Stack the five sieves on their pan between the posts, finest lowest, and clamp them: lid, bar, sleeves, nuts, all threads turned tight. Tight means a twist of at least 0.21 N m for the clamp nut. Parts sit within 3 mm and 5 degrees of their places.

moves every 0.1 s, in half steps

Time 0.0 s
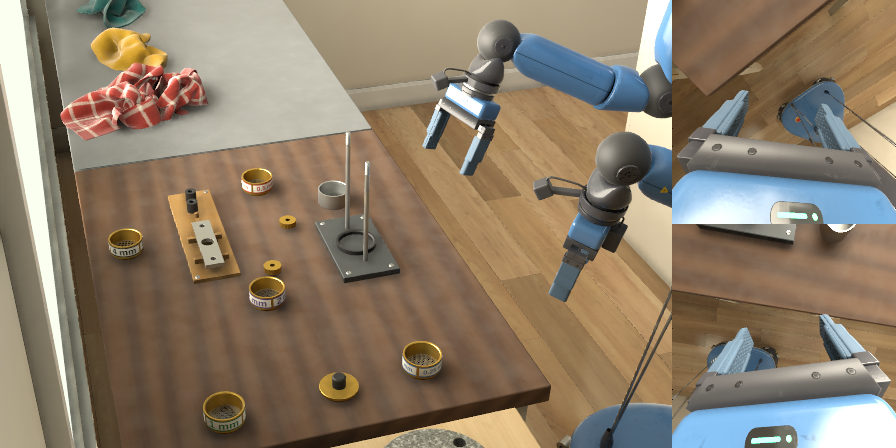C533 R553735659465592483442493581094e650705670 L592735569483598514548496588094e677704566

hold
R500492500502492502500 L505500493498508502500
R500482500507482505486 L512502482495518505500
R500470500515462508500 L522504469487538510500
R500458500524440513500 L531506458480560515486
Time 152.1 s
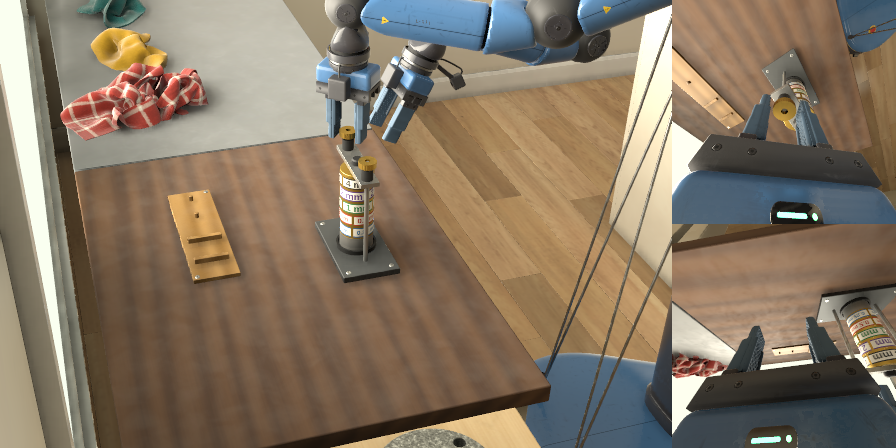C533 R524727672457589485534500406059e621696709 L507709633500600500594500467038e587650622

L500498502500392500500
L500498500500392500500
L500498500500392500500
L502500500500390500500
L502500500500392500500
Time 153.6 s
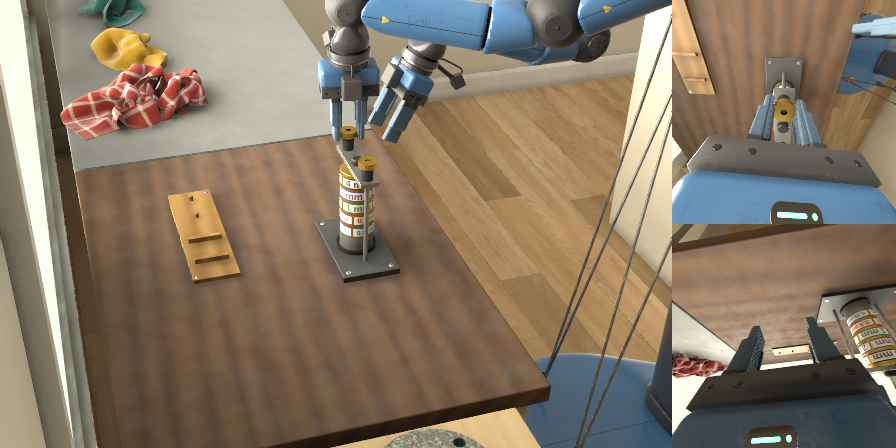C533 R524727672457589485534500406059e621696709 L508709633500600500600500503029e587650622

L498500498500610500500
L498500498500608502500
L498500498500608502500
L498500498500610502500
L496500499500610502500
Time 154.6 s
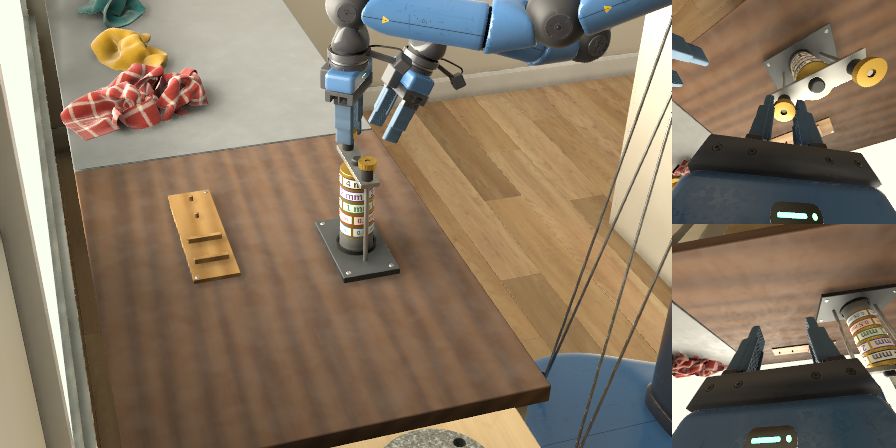C533 R524727672457589485534500406059e621696709 L508709633500600500454500411029e587650622

L496500501500610502500
L496500501500610502500
L496500501500610500500
L498500500500610500500
L498500500500610500500
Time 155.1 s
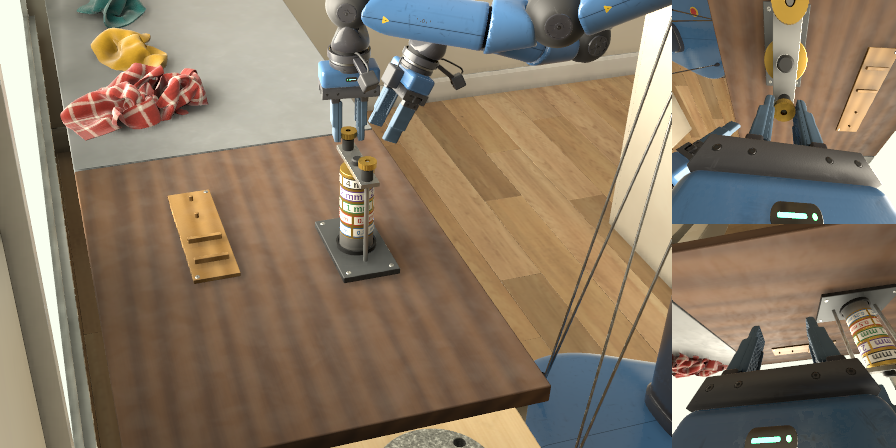C533 R524727672457589485534500406059e621696709 L508709633500600500401500485029e587650622

L498500500500610500500
L498500502500608500500
L498500502500608500500
L498500502500610500500
L500500500500610500500
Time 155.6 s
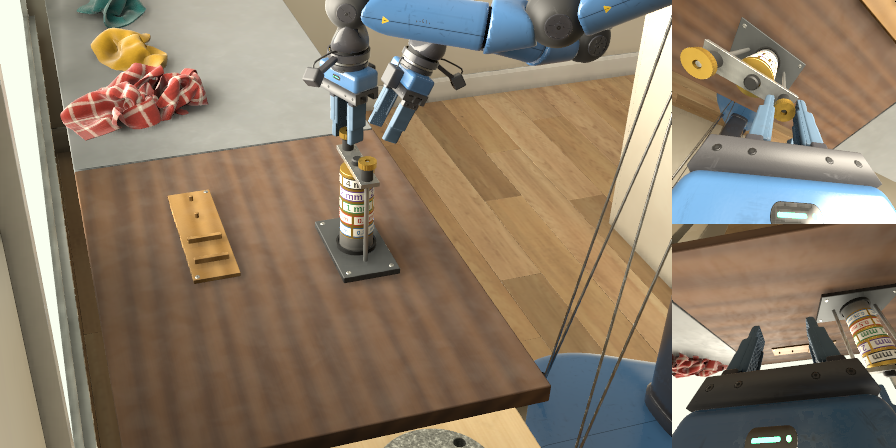C533 R524727672457589485534500406059e621696709 L507709633500600500446500584029e587650622

L500500500500602500500
L500500500500562500500
L500500500500522500500
hold
hold
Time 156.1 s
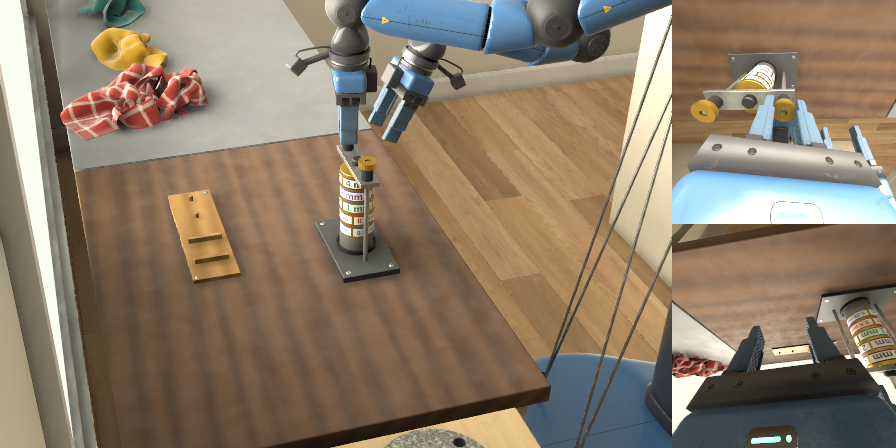C533 R524727672457589485534500406059e621696709 L507709633500600500492500600029e587650622

L500500500500496500510
L500500500500488500509
L500500500500452500500
L500500500500412500500
L500500500500394500500
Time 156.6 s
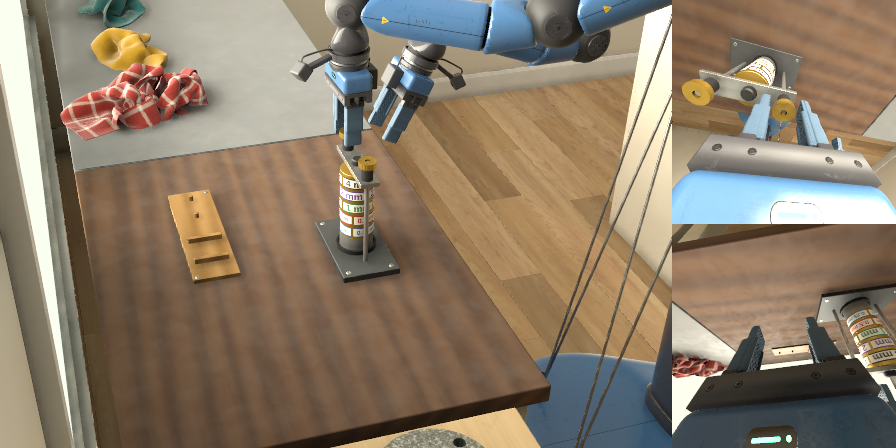C533 R524727672457589485534500406059e621696709 L507709633500600500466500594039e587650622

L500498500500392500500
L502498500500392500500
L502498500500392500500
L500500500500390500500
L500500500502392500500
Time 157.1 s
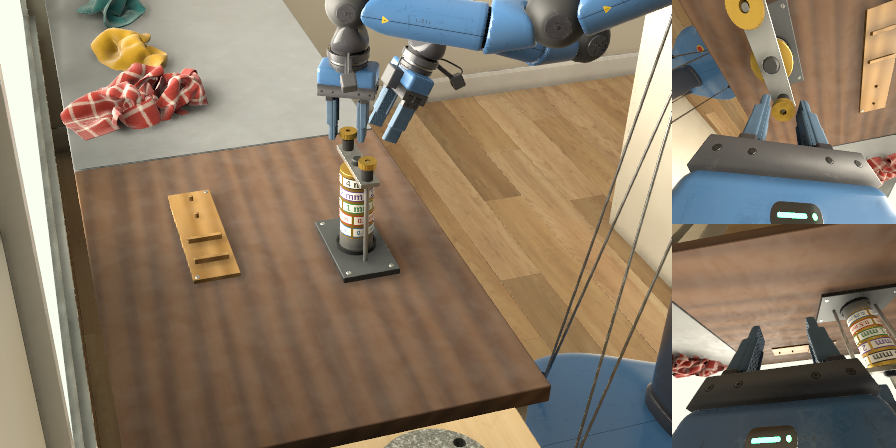C533 R524727672457589485534500406059e621696709 L507709633500600500400500509038e587650622

L500500500502392500500
L502500500500390500500
L500498500500392500500
L500498502500392500500
L500498500500392500500
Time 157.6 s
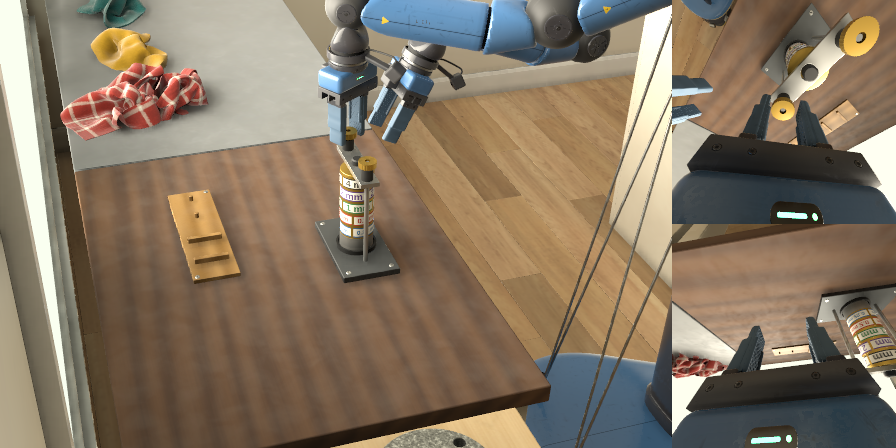C533 R524727672457589485534500406059e621696709 L507709633500600500441500419038e587650622

L502500500500392500500
L502500500500392500500
L500498500502392500500
L500498500502390500500
L500500500500390500500
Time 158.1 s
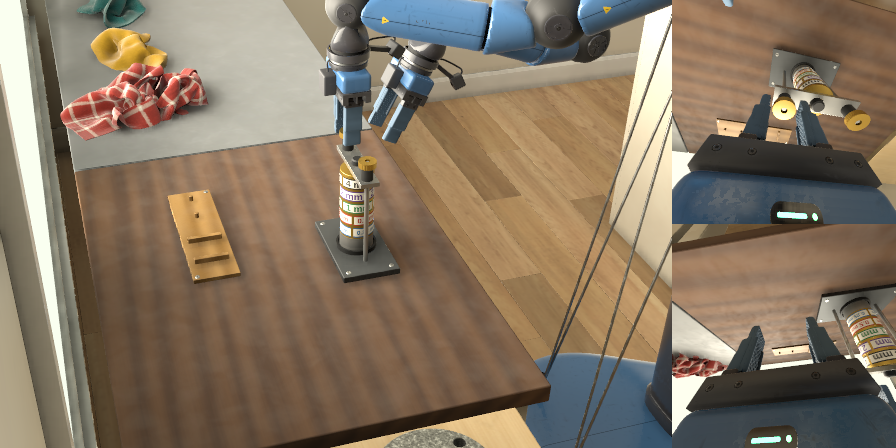C533 R524727672457589485534500406059e621696709 L507709633500600500539500408038e587650622

L500500500500392500500
L500498500500392500500
L502498500500392500500
L502498500500392500500
L500500500502392500500
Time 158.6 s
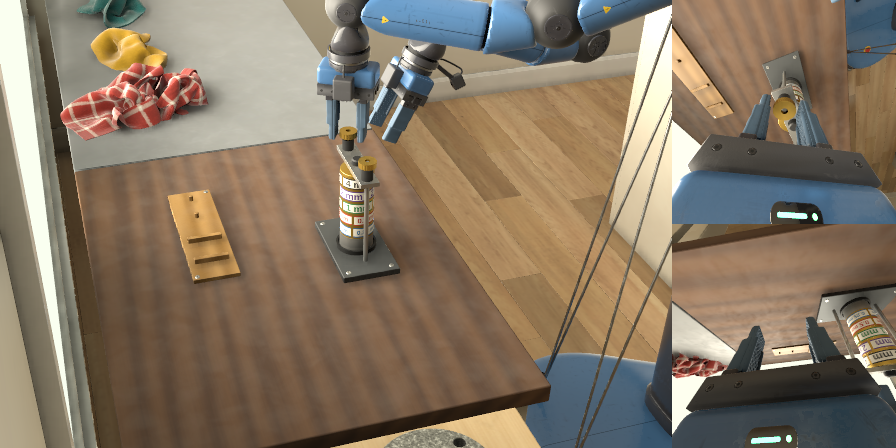C533 R524727672457589485534500406059e621696709 L508709633500600500599500487038e587650622

L500500500502392500500
L500500500500392500500
L500498500500390500500
L500498502500390500500
L502500500500400500462
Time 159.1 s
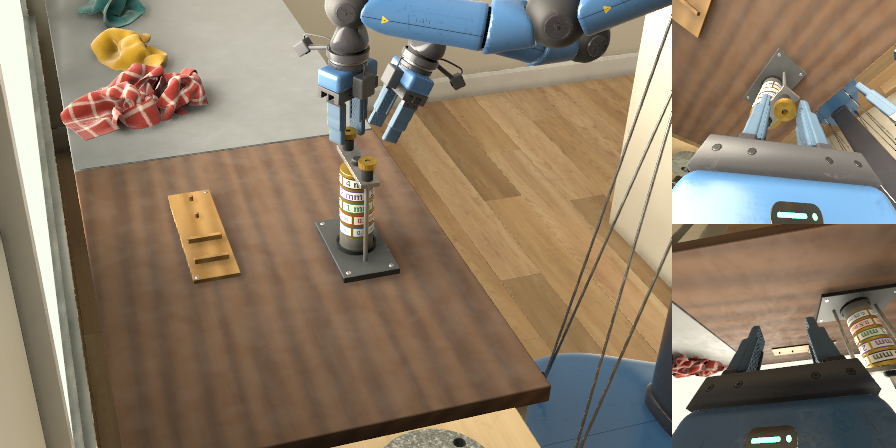C533 R524727672457589485534500406059e621696709 L507709633500600500562500579038e587650622

L500500500500436500500
L500500500500482500500
L500498500500540500500
L500498500500586500500
L500498498500606500500
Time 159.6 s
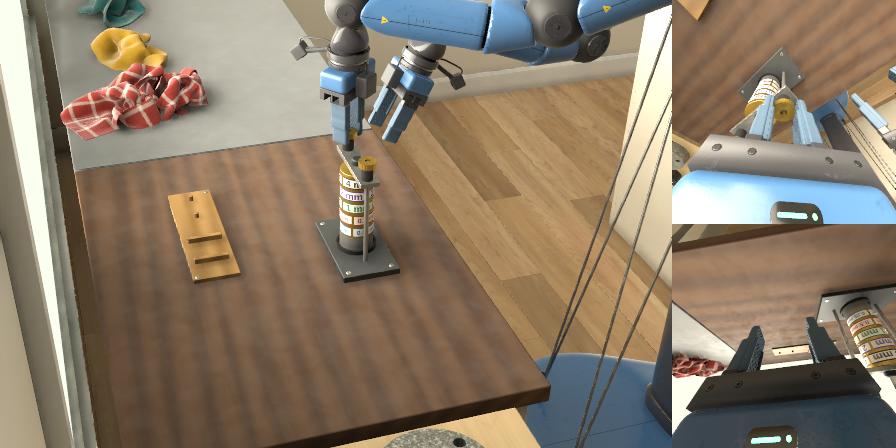C533 R524727672457589485534500406059e621696709 L507709633500600500565500576029e587650622

L500498498500610500500
L500498498500610502500
L500498498500610502500
L500498498500610500500
L498498498498608502500
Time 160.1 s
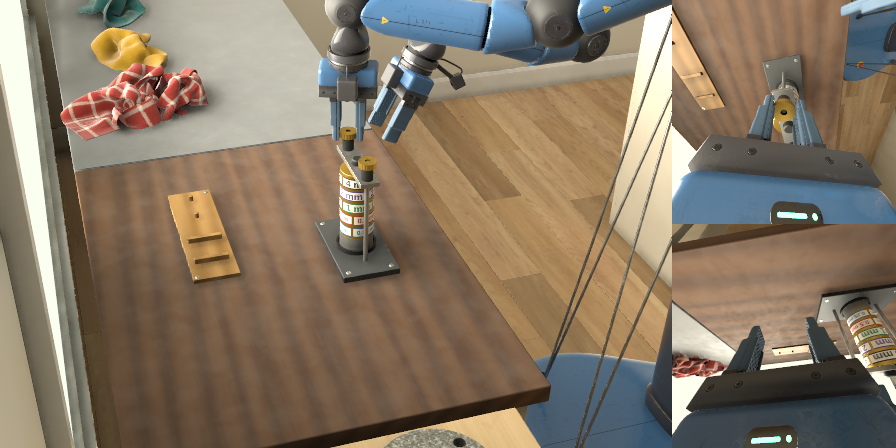C533 R524727672457589485534500406059e621696709 L508709633500600500600500492029e587650622

L498498498500608502500
L498498498500610502500
L498498498500610502500
L496498499500610502500
L496498499500610502500
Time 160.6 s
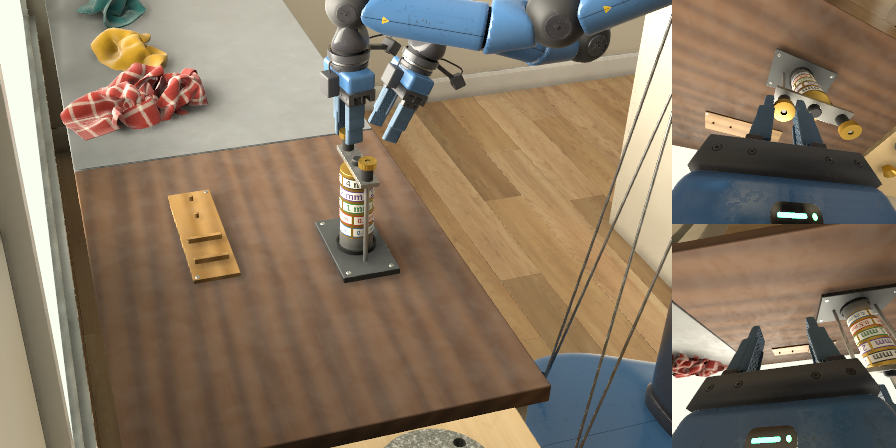C533 R524727672457589485534500406059e621696709 L508709633501600500544500410028e587650622

L496498499500610502500
L496498499500608502500
L496498501500608502500
L496498501500610502500
L496498501502610502500
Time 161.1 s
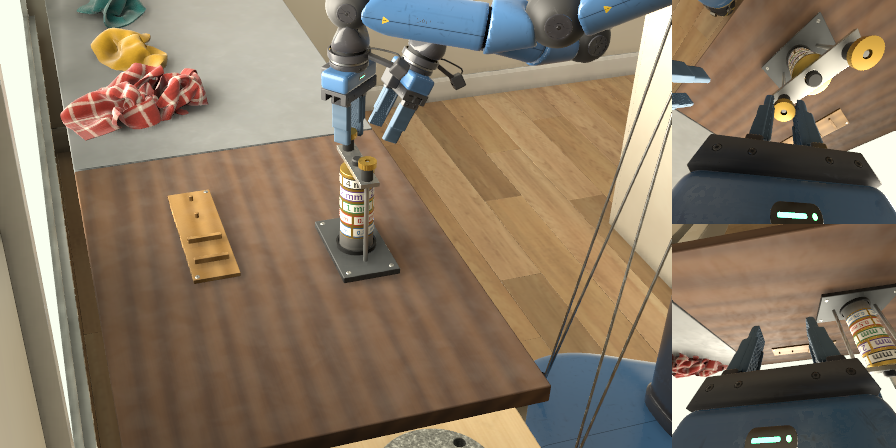C533 R524727672457589485534500406059e621696709 L508709633500600500436500423028e587650622

L496498501502610502500
L496498501500610500500
L498498500500610500500
L498498502500608500500
L498498502500608500500
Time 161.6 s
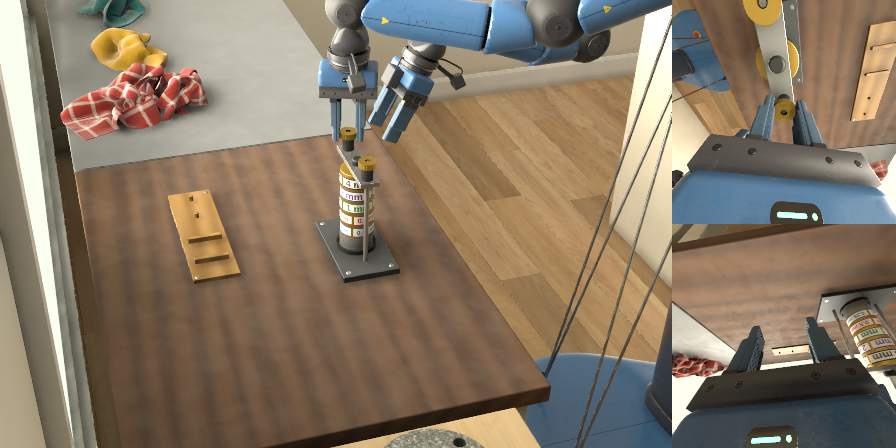C533 R524727672457589485534500406059e621696709 L508709633500600500401500516028e587650622

L498498502500610500500
L498498502500610500500
L500498502500610500500
L500498500500610500500
L500498500500602500500
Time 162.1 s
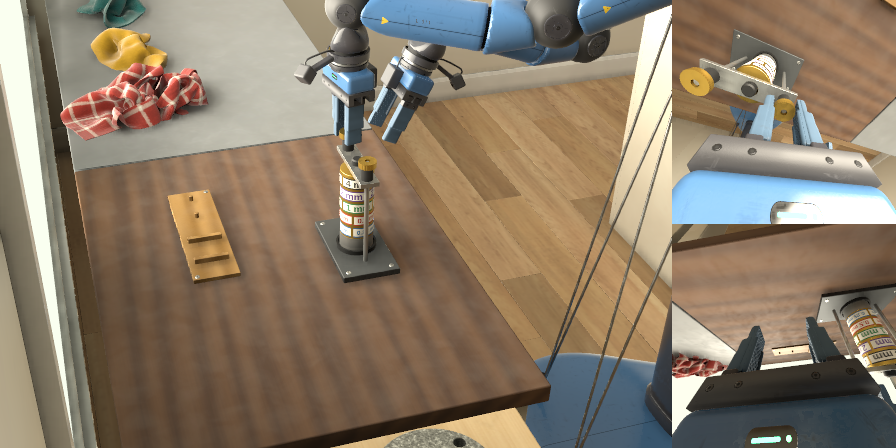C533 R524727672457589485534500406059e621696709 L507709633500600500464500593028e587650622

L500498500500564500500
hold
hold
hold
L500498500500500500510
L500498500500490500500
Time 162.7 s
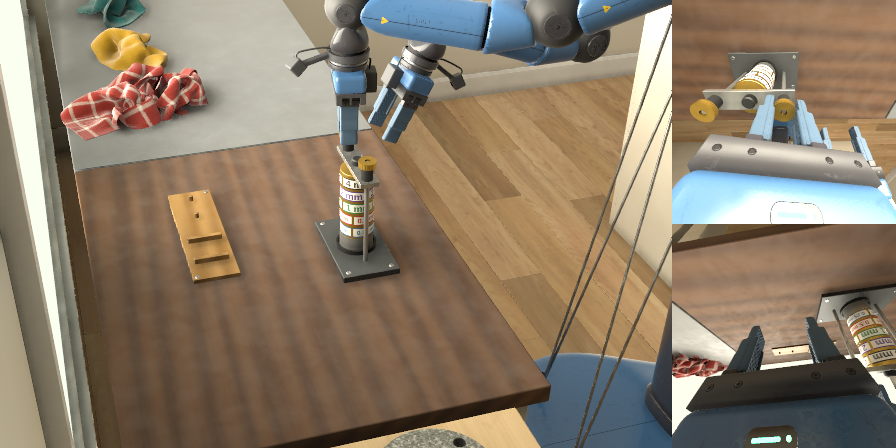C533 R524727672457589485534500406059e621696709 L507709633500600500491500600028e586650622

L500498500500452500500
L500498500500412500500
L502500500500394500500
L502500500500392500500
L502500500500392500500
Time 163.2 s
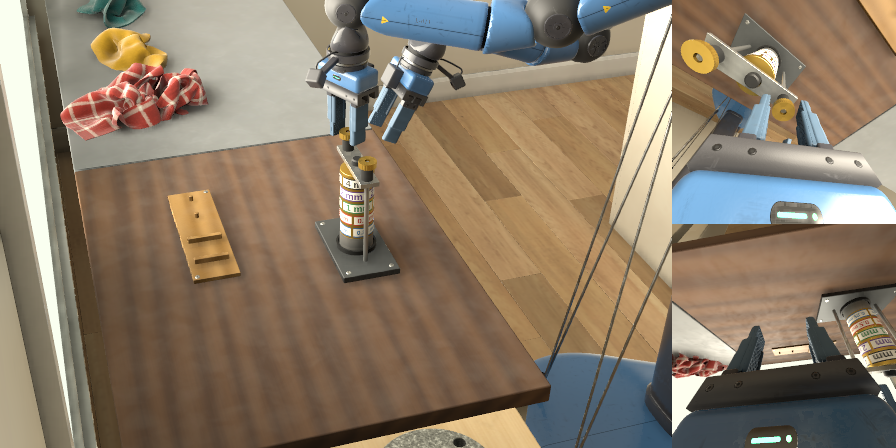C533 R524727672457589485534500406059e621696709 L507709633500600500425500566038e587650622

L500498500500392500500
L500500500500392500500
L500498500500392500500
L502500500500392500500
L500498500500392500500
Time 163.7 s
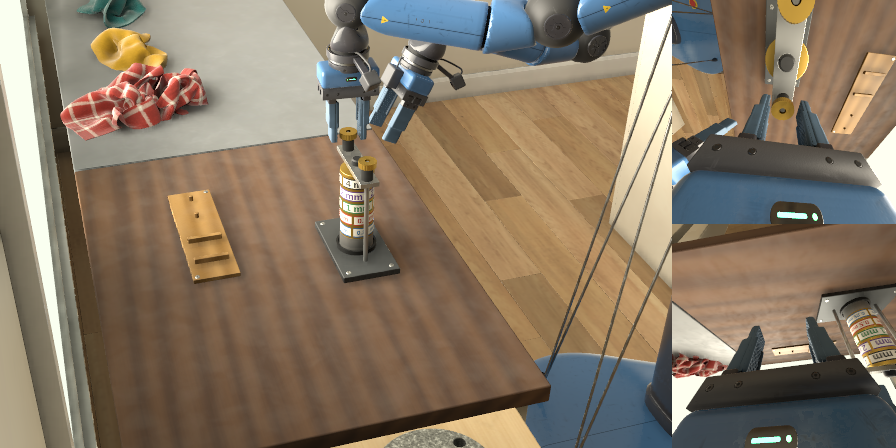C533 R524727672457589485534500406059e621696709 L507709633500600500405500469038e587650622

L500500502500392500500
L500498502500392500500
L502500500502392500500
L502498500502392500500
L502500500500392500500
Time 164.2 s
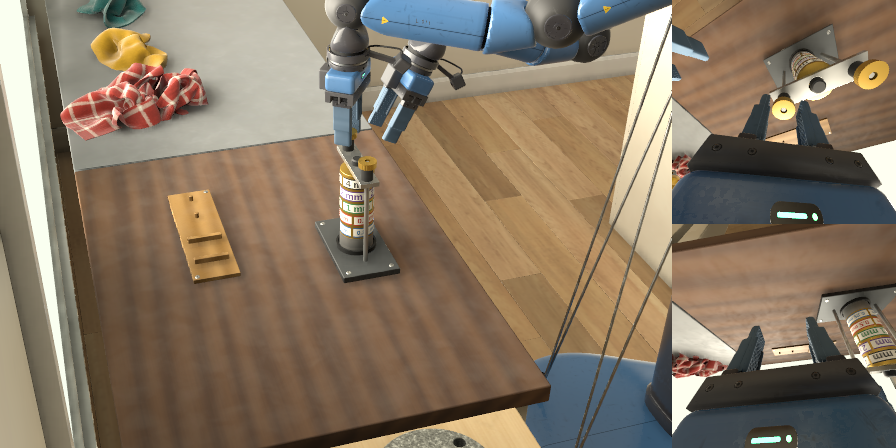C533 R524727672457589485534500406059e621696709 L507709633500600500478500403038e587650622

L500498500500392500500
L500498500500392500500
L500498500500392500500
L500500500500392500500
L500500500500400500461
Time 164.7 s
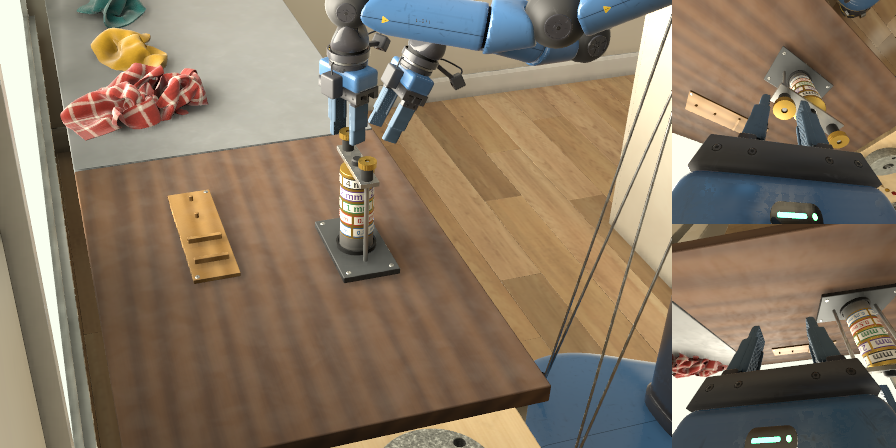C533 R524727672457589485534500406059e621696709 L507709633500600500572500431038e587650622

L500498500500436500500
L500498500500482500500
L500500500500540500500
L502500500500586500500
L498500500500606502500
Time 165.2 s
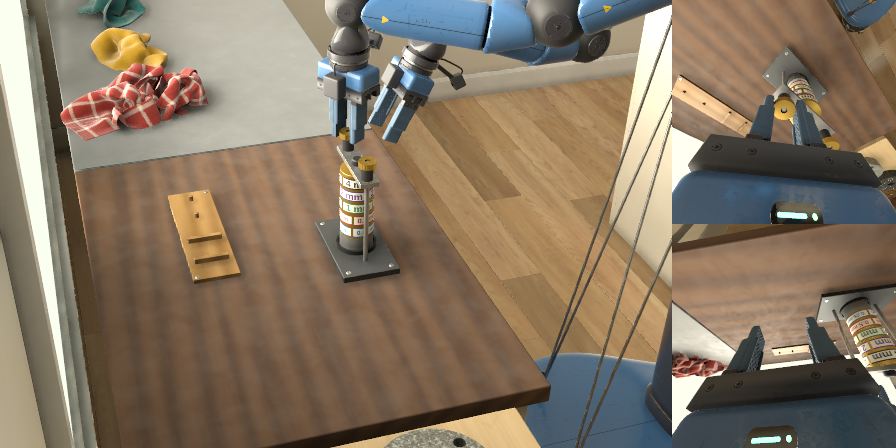C533 R524727672457589485534500406059e621696709 L508709633500600500569500428028e587650622

L498500500500610500500
L500498500500610500500
L500498500500610500500
L500496500500610500500
L500496500500612500500
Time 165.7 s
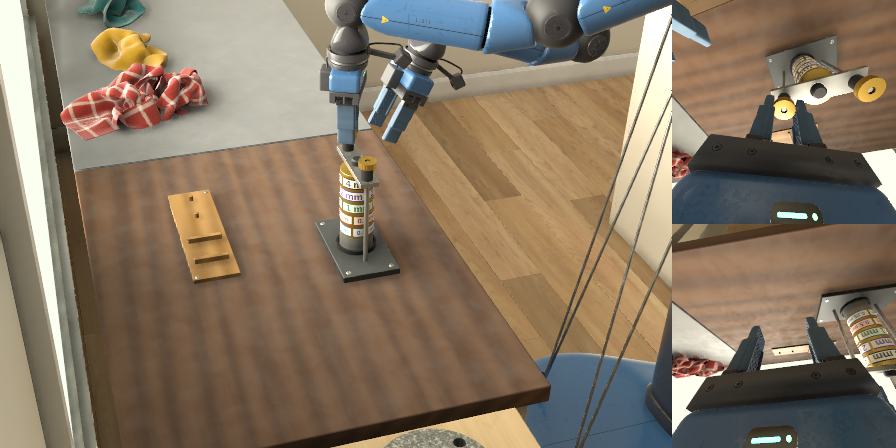C533 R524727672457589485534500406059e621696709 L508709633500600500484500401028e587650622

L500494500500612500500
L500494500500612500500
L500494498500612500500
L498494498500612500500
L498494498500612500500
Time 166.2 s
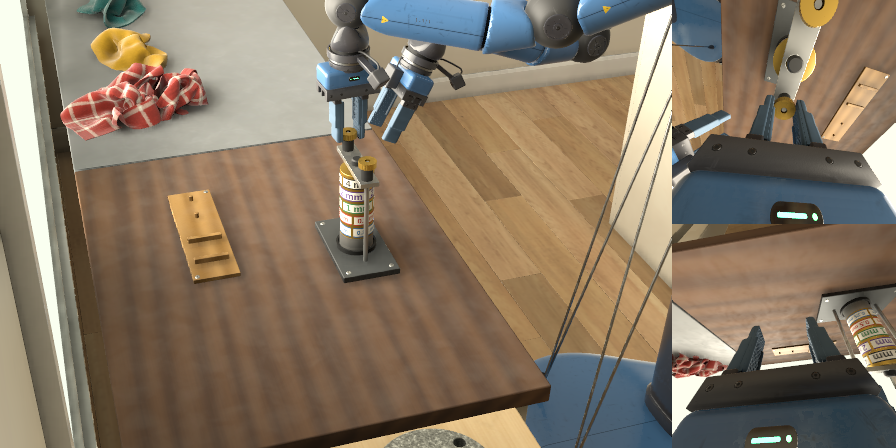C533 R524727672457589485534500406059e621696709 L508709633500600500404500473029e587650622

L498494498500614502500
L498496498500614502500
L498496498500610500500
L498498500500612500500
L500498502500612502500
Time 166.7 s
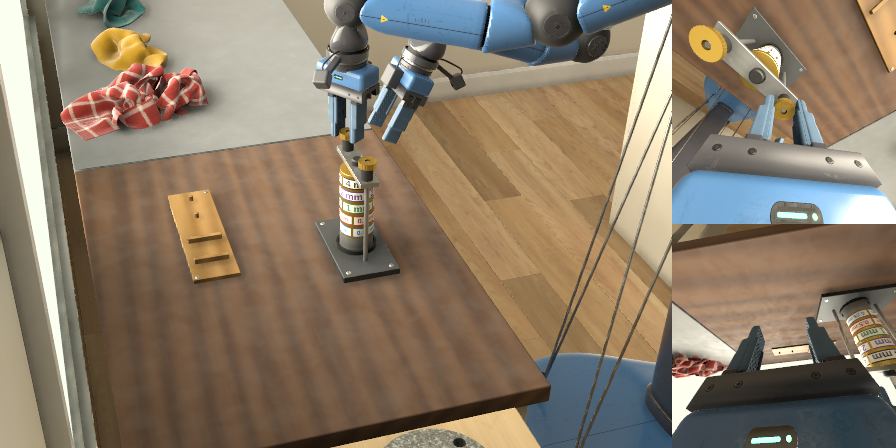C533 R524727672457589485534500406059e621696709 L507709633500600500428500570029e586649622

L500498502500614502500
L502498502500606500500
L502500500500564500500
L500500500500526500500
hold
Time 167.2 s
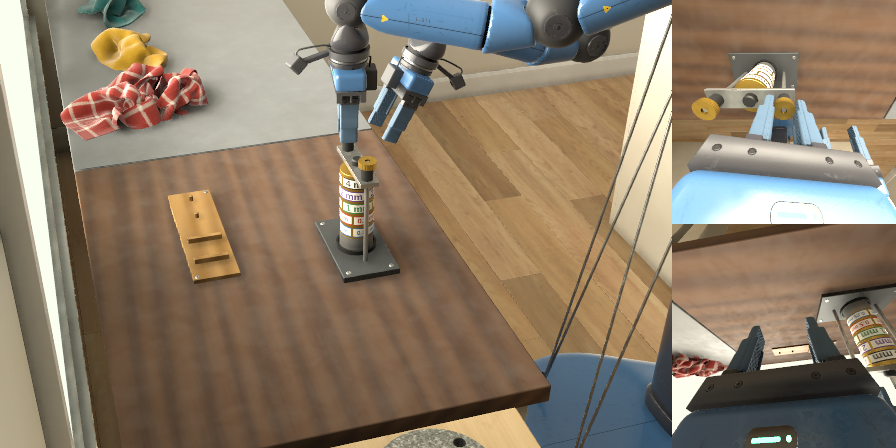C533 R524727672457589485534500406059e621696709 L507709633500600500491500600029e586650622

hold
L500500500500502500510
L502500500500502500509
hold
hold
hold
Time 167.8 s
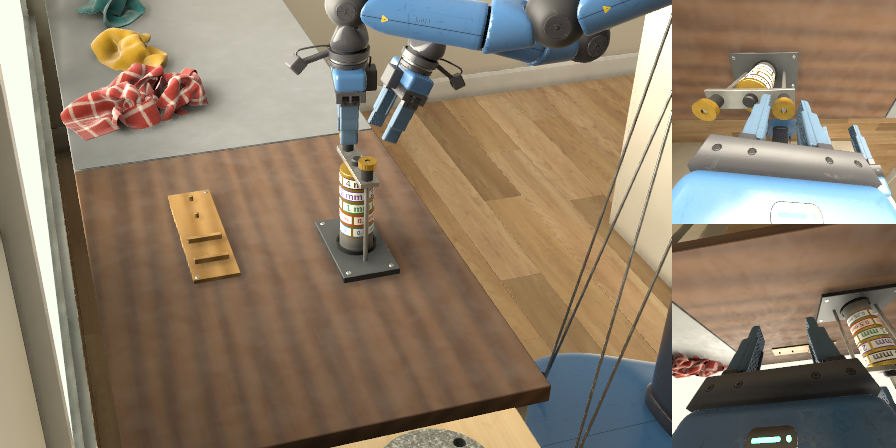C533 R524727672457589485534500406059e621696709 L507709633500600500491500600039e587650622

L500498500
L500498500500492500500
L500494500500456500500
L500488500500418500500
L500480500500400500500
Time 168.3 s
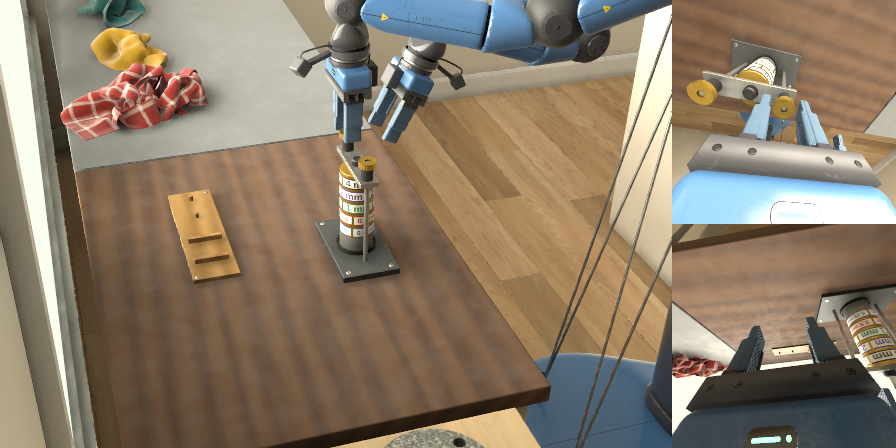C533 R524727672457589485534500406059e621696709 L507707633500600500460500592038e587650622

L502476498500398500500
L503478492500398500500
L506482483500396500500
L509488475500396500500
L510496468500398500500
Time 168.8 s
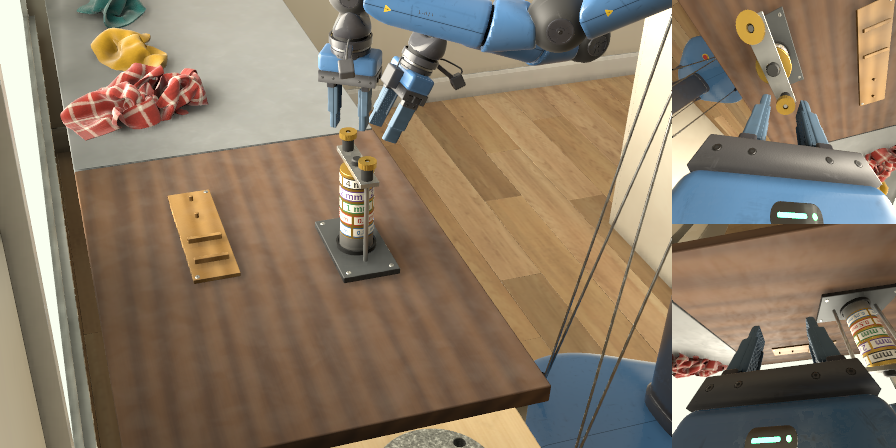C533 R524727672457589485534500406059e621696709 L508702630500600500402500518038e587652620

L513500460500398500500
L515500456502398500500
L514500454502396500500
L514500454500396498500
L515500456500398498500
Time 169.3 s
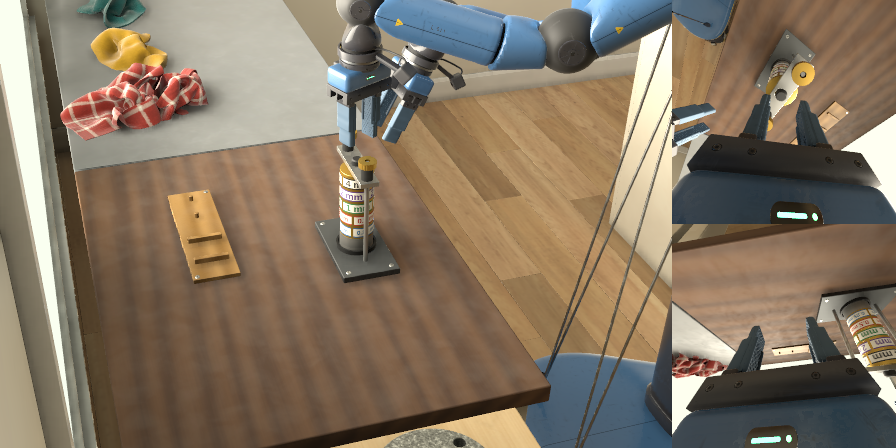C533 R524727672457589485534500406059e621696709 L512702619500600500424500435038e591658614

L513500458500398500500
L512502464500398500500
L509504473500398500500
L506510481500398500500
L504518487500396498500
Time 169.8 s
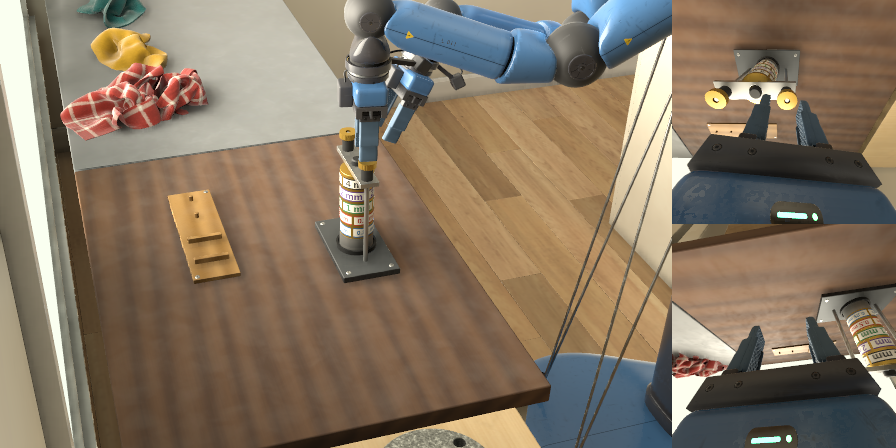C533 R524727672457589485534500406059e621696709 L515703609500600500521500402038e593661610

L503522496500396498500
L500522500500398500500
L500518500500398500500
L500512500500404500500
L500506500500440500500
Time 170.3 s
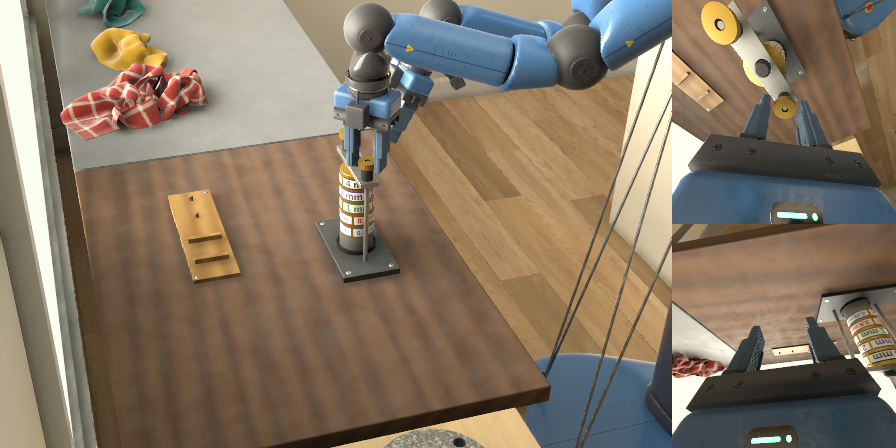C533 R524727672457589485534500406059e621696709 L515709608500600500592500461038e594662609

hold
hold
hold
hold
L502498502500500500462
L500498502500508500500
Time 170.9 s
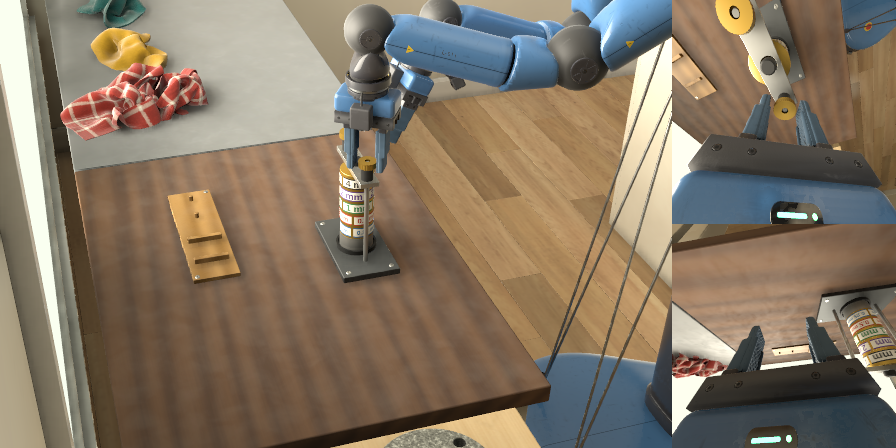C533 R524727672457589485534500406059e621696709 L515709608500600500595500469038e594662609

L500500500500548500500
L500500500500588500500
L502500500500606500500
L498498500500610502500
L498498500500608500500
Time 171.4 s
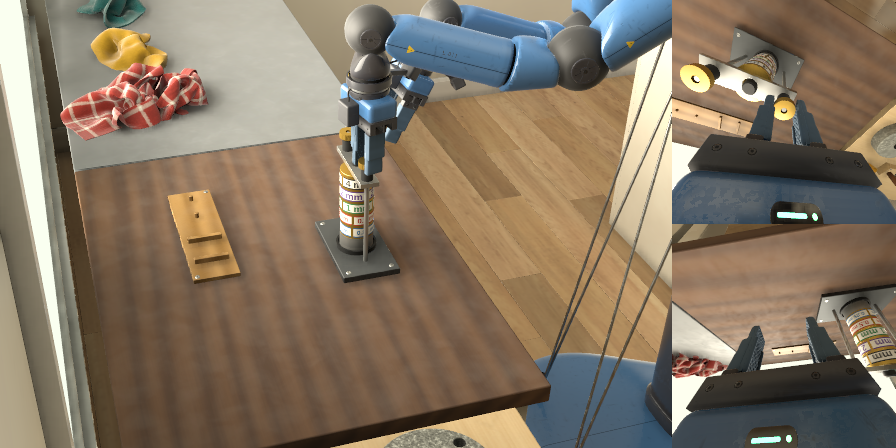C533 R524727672457589485534500406059e621696709 L515709608500600500539500408028e594662610

L498498500500610500500
L498496500500610502500
L498496500500610502500
L498494500500612500500
L498494500500612500500
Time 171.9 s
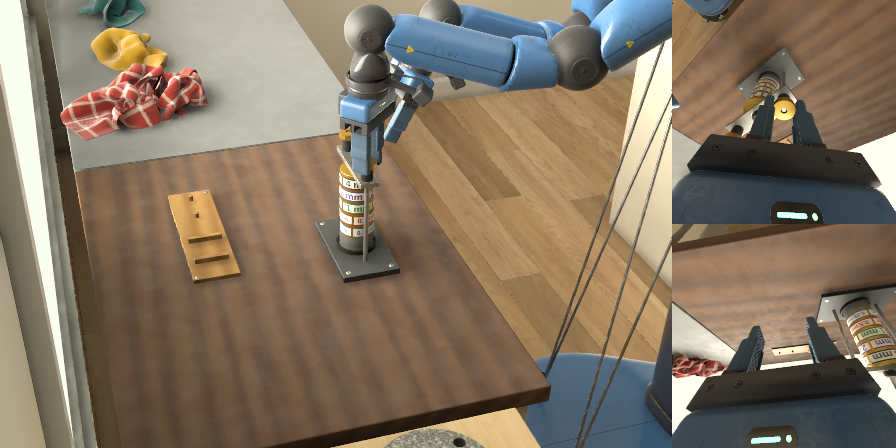C533 R524727672457589485534500406059e621696709 L515709608501600500441500419028e594662610

L498494500500612502500
L498494500502612502500
L498494500500612500500
L498494500500614500500
L498494500500614502500
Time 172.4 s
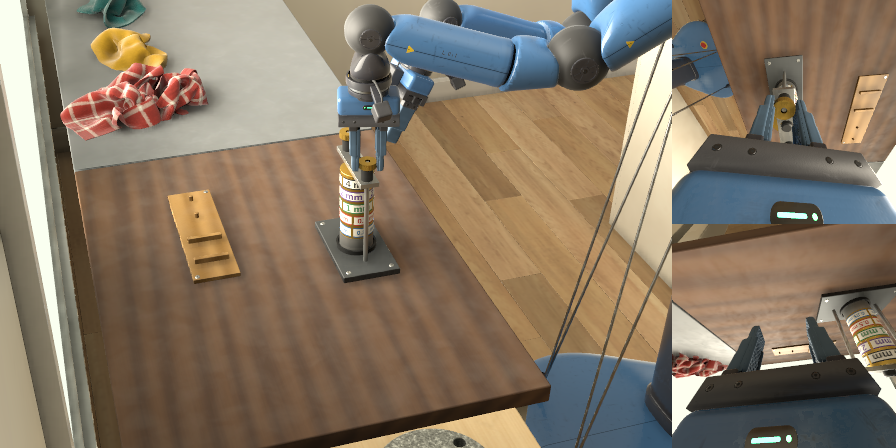C533 R524727672457589485534500406059e621696709 L515709608501600500400501509028e594662610

L498494498500612502500
L498494498500614502500
L498494500500614502500
L498494502500612500500
L498496502500604500500
